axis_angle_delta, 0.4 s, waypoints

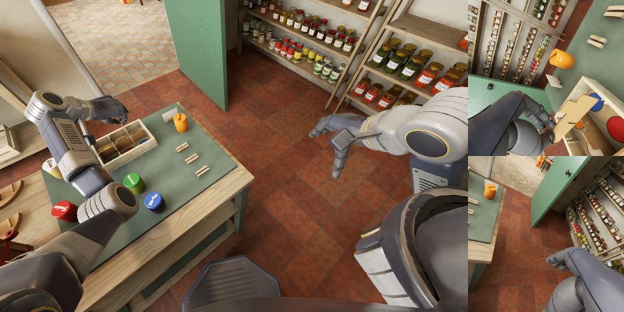R 329 -274 1049, 0 0 -100, 100 0 0, 96, tips 15 -12 123, 21 106 124, 4 106 125, -13 107 122, -28 104 102. L 679 306 906, 42 19 -89, -48 88 -4, 0, tips 15 -40 124, 24 -53 125, 6 -53 125, -10 -41 57, -21 -40 54. Base. Camera 104 -13 1429, 55 -10 -83, -18 -98 0

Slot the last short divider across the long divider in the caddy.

right position: 0.0 0.0 0.0; rotation: -0.45 -0.89 -0.02 0.1
left position: 0.1 0.0 -0.7; rotation: -0.09 -1.00 -0.02 0.5; thumb: 0.1 -1.1 -0.4; index: -0.2 0.6 -0.3; middle: -0.1 0.5 -0.3; ring: 0.0 0.0 -0.1; little: 0.1 0.0 0.1
base: 0.0 0.0 0.0
